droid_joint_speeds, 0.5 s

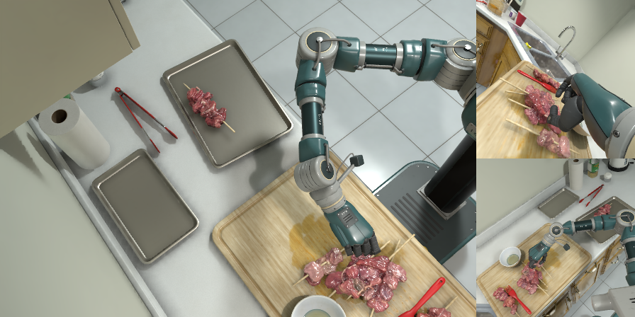R joints 96 47 -95 99 -41 45 124, 513 9 134, 1 38 -93, 3 93 38, 10, tips 17 29 106, 18 65 108, 6 44 74, -10 40 66, -21 39 60. Torso joints 666. Camera 819 94 1248, -18 -37 -91, -79 60 -9

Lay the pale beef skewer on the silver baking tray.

[-0.30, 0.10, -0.04, 0.02, -0.04, -0.12, -0.28, 0.90, 0.000, 0.000, 0.000, 0.000, 0.000, 0.000, 0.000, 0.000, 0.000, 0.000, 0.000, 0.000, 0.000, 0.000, 0.000, 0.000]
